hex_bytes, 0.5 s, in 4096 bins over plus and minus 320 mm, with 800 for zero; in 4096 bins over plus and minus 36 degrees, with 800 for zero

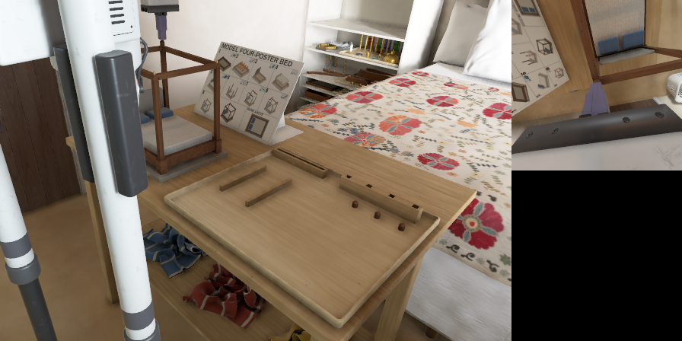R -291 241 1289, 0 100 0, -70 0 -72, 0. Base. Camera 571, 2 49 87, 100 -5 0

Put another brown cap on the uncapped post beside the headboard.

A847C27817FE7FD800BA2800800800
